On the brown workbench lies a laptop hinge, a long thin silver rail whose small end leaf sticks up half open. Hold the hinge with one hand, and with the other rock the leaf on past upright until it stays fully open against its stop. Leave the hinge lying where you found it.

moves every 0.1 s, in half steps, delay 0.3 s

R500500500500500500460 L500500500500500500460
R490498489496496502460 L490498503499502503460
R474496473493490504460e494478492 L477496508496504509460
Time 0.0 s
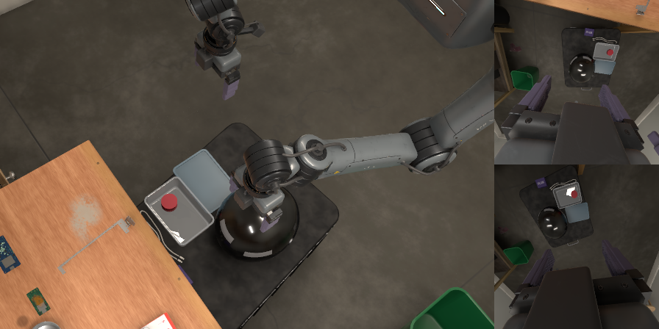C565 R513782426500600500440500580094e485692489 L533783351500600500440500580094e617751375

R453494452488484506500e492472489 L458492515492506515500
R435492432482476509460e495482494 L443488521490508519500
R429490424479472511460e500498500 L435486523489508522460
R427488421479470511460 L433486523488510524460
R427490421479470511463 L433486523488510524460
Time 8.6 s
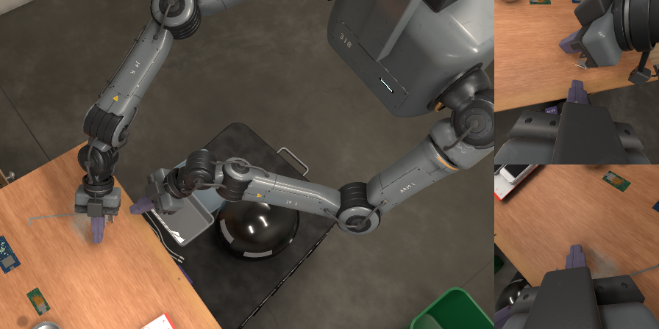C565 R450841349496577436400500507000e490757453 L470836365431570481473500596000e597802360

R462500540500538500500 L479514499500538500500
R465512536500538500500 L483520502500538500500
R470526534500534500500 L486520503502536499500
R481532524500524500500 L488518502502524499500
R489532513500512500500 L489514501500512500500
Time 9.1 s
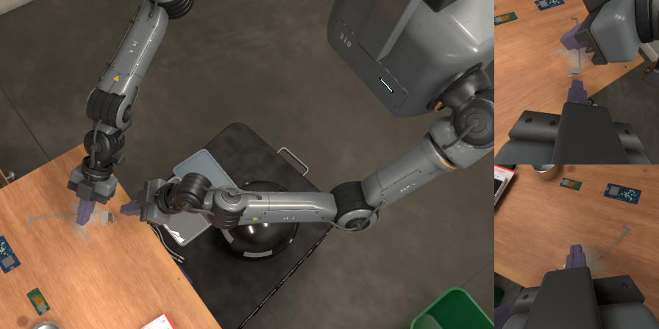C565 R440835358473577442410500543000e486756464 L464836365429570506509501600000e592799359

R496524505 L491510500
R500516500 L495506498
R502510499
R503510501
R503512501 L500500500
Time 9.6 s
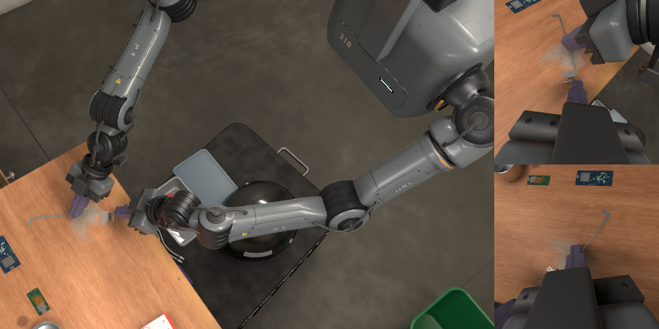C565 R435842364462577448419500559000e488761465 L461840365432570520528500596000e586793357

R505516502
R507522501
R510526502
R510528502502500499500
hold
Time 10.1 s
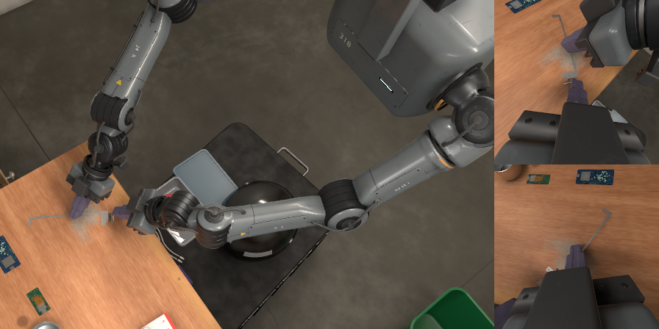C565 R435843364462576448419500559000e488761465 L460840365432570520528500596000e585793357

hold
hold
hold
L507502496
hold
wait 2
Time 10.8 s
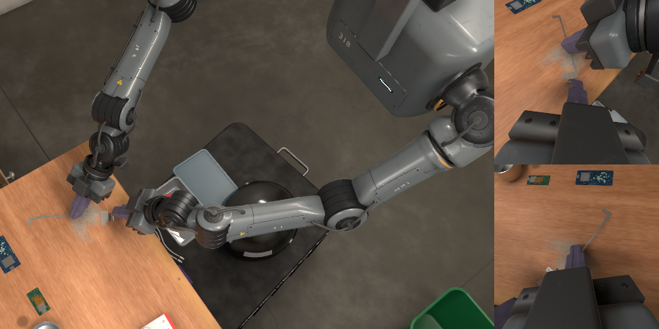C565 R435843364461576447419500559000e488762466 L460840365432570520528500596000e585793357

L497500499
R512530501 L489500497
L487500496
L488500495
L484496495
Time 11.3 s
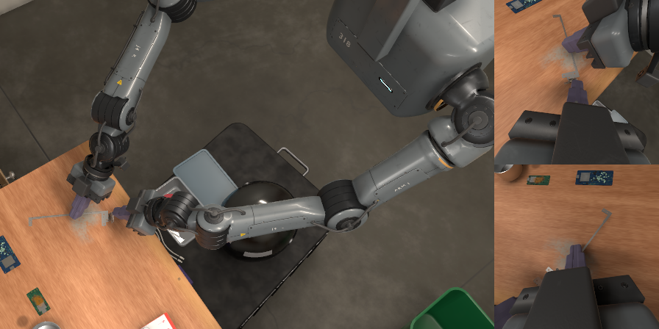C565 R435843364461576447419500559000e488762466 L460840365432570520528500596000e585792357

L478494493
L477496494
L479498495
L479500495
L479502495
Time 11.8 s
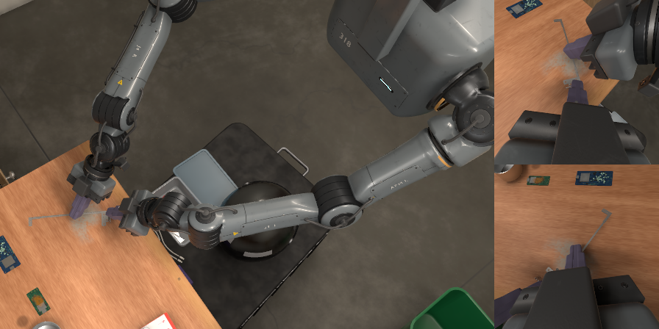C565 R435843364461575447420500559000e488762466 L456840364432571520528500596000e580788358

L481502494
L484502495
R513530502 L485502497
L485504497
hold
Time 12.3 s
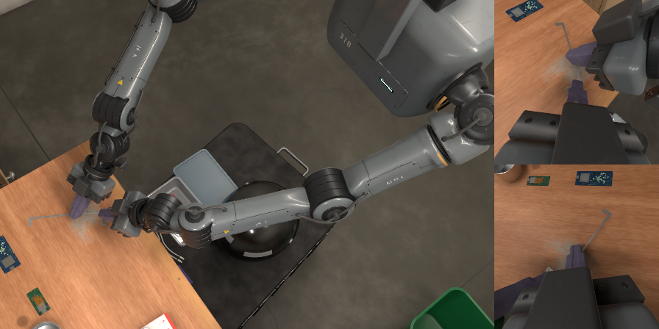C565 R435843363461575447420500560000e488762465 L452841364433571520529499596000e574782359

hold
L496494497
R514528502 L507482496500500504540
R505514502 L524466494
R498494501503498496540e495488487 L545462495
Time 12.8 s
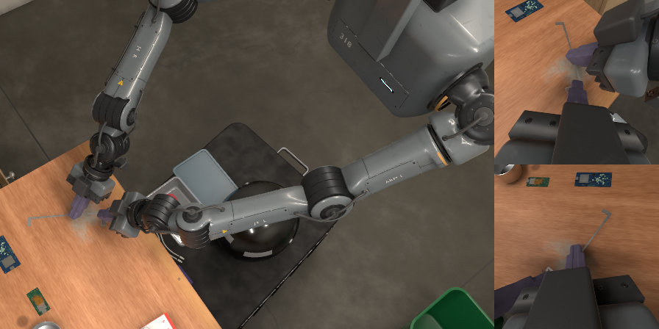C565 R435843363460575447420499560000e488762465 L451841363433572520529499596000e573780359

R499470507e489474506 L552464496
R505446513 L542462498
R513440529 L529466499
R525448539 L522478500
R527464534 L516490501
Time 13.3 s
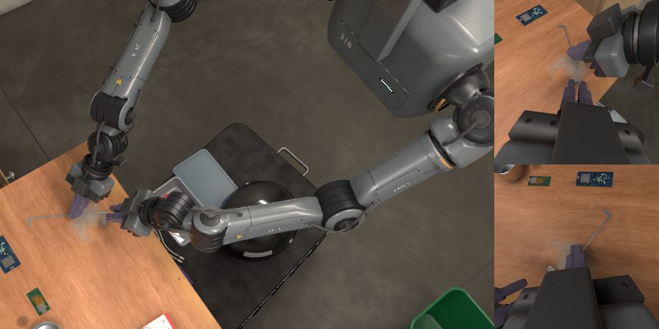C565 R436841364462576448419500559000e487759466 L459833362432570520529500596017e583790355

R517480520 L509494500
R506492508
R501498502
hold
hold
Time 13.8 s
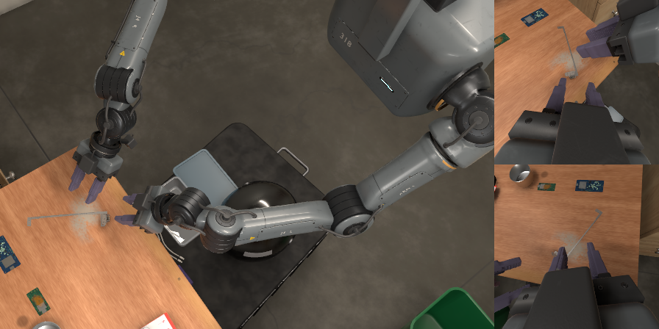C565 R440829372462576448419500559040e484754479 L465827362432570521529500596040e588794354

hold
hold
L498500501
R499502498 L496500502
hold
hold
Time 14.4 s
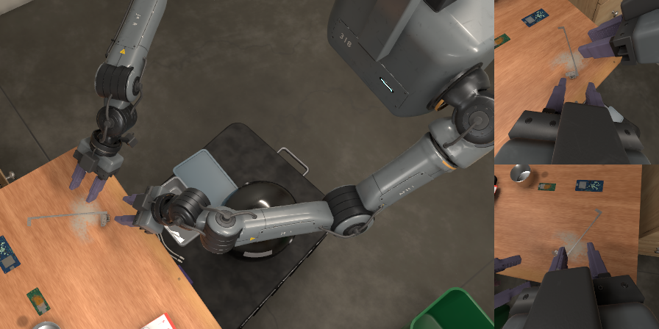C565 R441828372462576448419500559040e484754479 L465826362432570521529500596040e588794354

R498500496500508500480 L535490477500498500500
R495502491502518499500 L569482455
R496504484500528500500 L586482444
R495506482500534500500 L579482448
R490508485500538500500e507508449 L547488469
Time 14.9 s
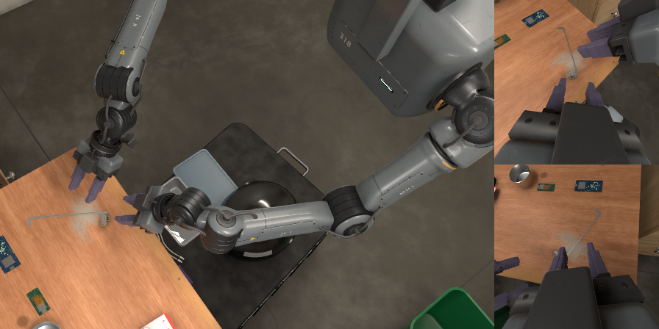C565 R440828372461576449421500561040e484754478 L467825361432570520528500596040e590795354

R488510486501538502500 Le509500486
R488514490501538502500
R494518492500538500500
R497520495500538500500
R498522496502538499500
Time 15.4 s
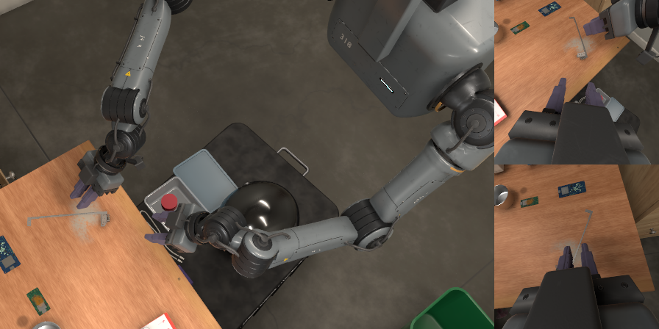C565 R438830367447577464444500583020e486757466 L482821351432570520528500596040e600800349

R495522498502538499500
R497522499500534500500
R500522500501522502500
R500524500501510502500
R498522501
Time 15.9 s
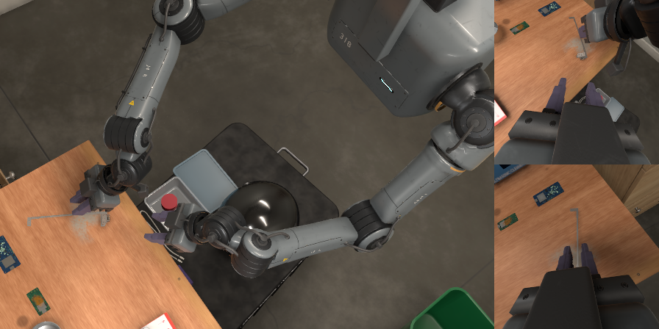C565 R437836366438577486477500597020e493763450 L482821351432570520528500596040e600800349

R500518500 L500500500
R500516500
R499514498
R500508500
R500504500
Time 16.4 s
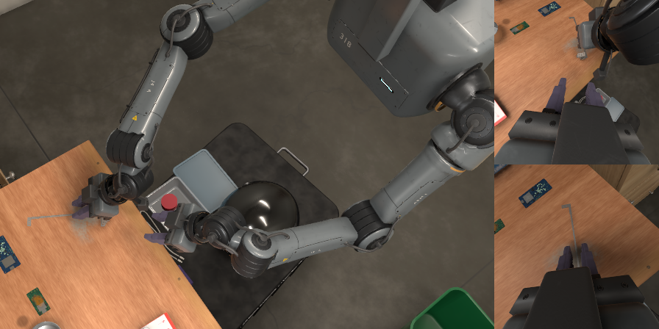C565 R436842366436577493488499599020e497766445 L482821351432570520528500596040e600800349

hold
R500502500500500500480
hold
hold
hold
hold
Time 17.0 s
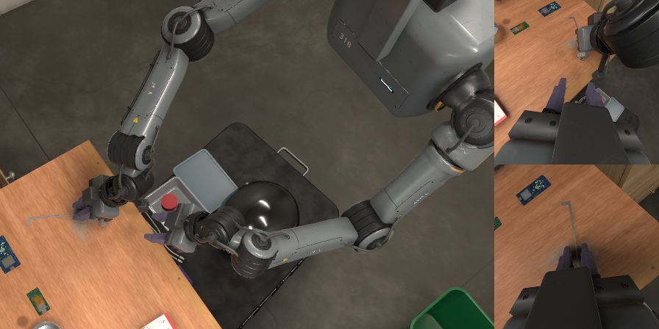C565 R436844366436577492488500599020e497766444 L482821351432570520528500596040e600800348

hold
hold
hold
hold
R504502498500496500500
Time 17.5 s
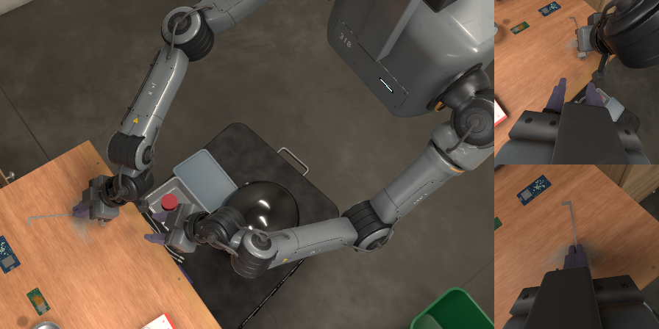C565 R436844366436577492488500599002e497766444 L482821351432570520528500596040e600800348

R508502494500488500500
R513502486499482498500e489488513
R519500481499478498500e489488513
R522500477502474499500
R520500478500474500500
R518500479499476498500
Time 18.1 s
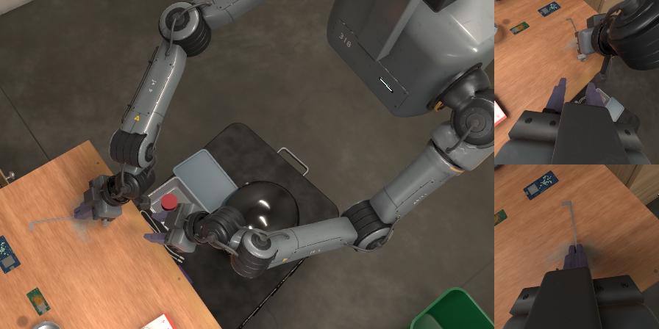C565 R438844364437577486478500597002e496765446 L482821351432570520528500596040e600800348

R519500481499476498500
R518500479500474500500
R518500479500474500500
R521500480500476500500
R519500481498476501500
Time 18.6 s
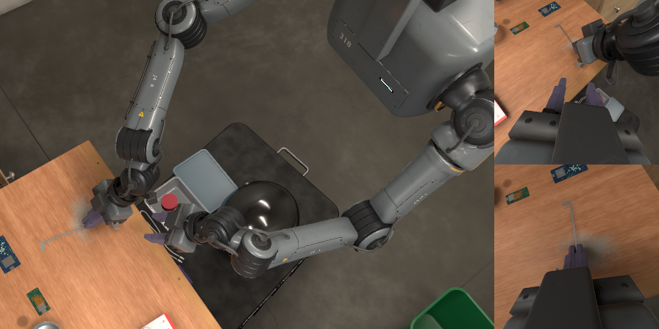C565 R444844358443577471455500589002e494764450 L482821351432570520528500596040e600799349

R518502482500478500500
R515502485500482500500
R512504489500486500500
R508504494500492500500e497494499
hold
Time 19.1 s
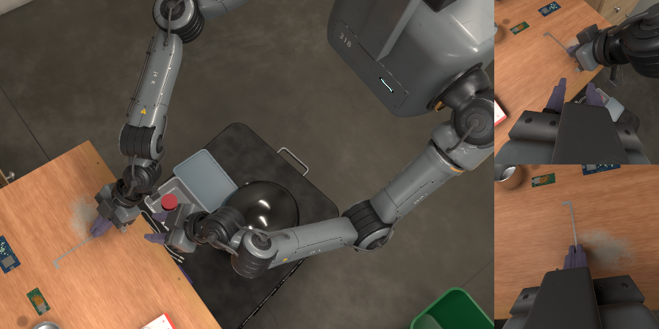C565 R449844353450577460436500577002e492763452 L482821351432570520528500596040e600799348

hold
hold
hold
R502504499499500498512
hold
hold
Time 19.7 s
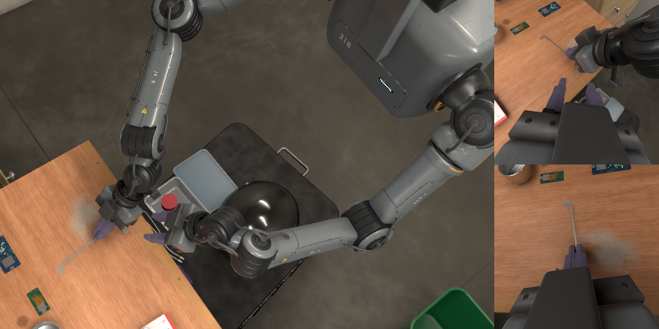C565 R450844352452576457432500574002e491762453 L482821351432570520528500596040e600800348

hold
hold
hold
R497502506503500501526
R497492506
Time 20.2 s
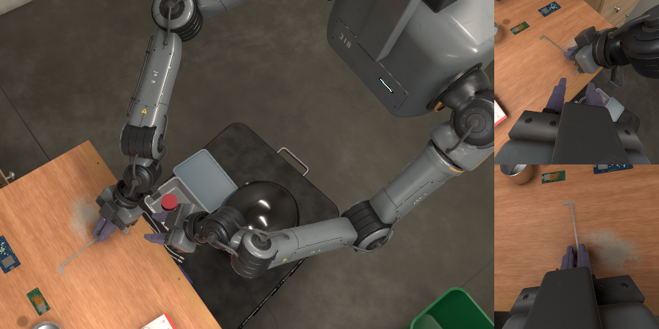C565 R451844351453577456432501573014e491762452 L482821350432570520528500596040e600800348

R497478506
R503458505
R512446510
R520450517
R523460522e484478531
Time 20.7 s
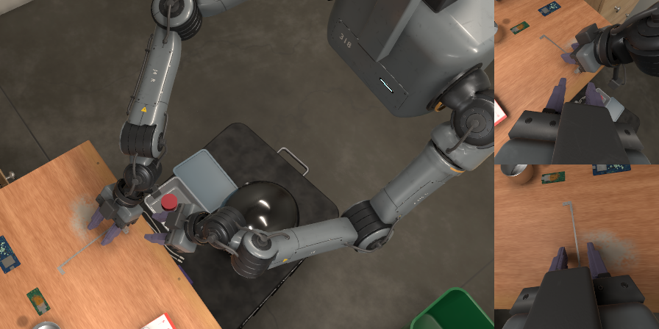C565 R450841352453577457432500573040e491761453 L482821351432570520528500596040e600800348

R518476518
R509486509
R505494504
hold
hold
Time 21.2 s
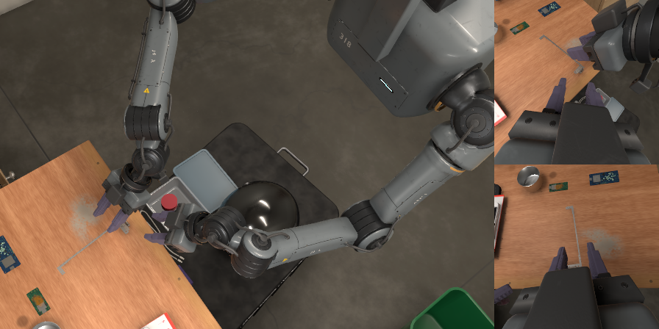C565 R455830356453577457432500573040e487755460 L482821351432570520528500596040e600800348

hold
hold
hold
hold
hold
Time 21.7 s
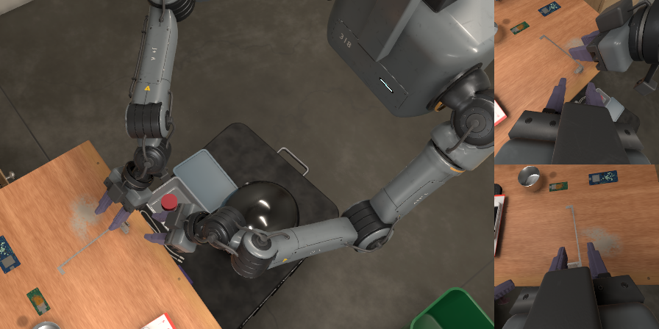C565 R456829357453577457432500573040e487755461 L482821351432570520528500596040e600800348

hold
hold
hold
hold
hold
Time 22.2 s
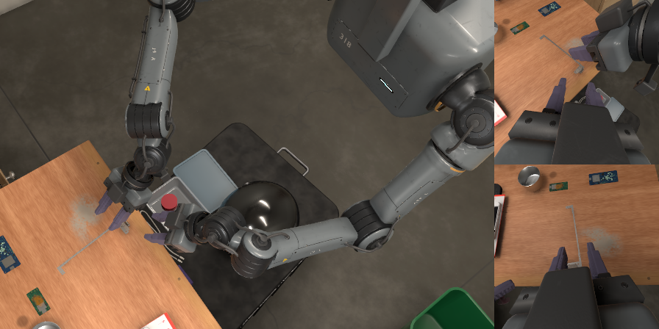C565 R456829357453577457432500573040e487755461 L482821351432570520528500596040e600800348

done
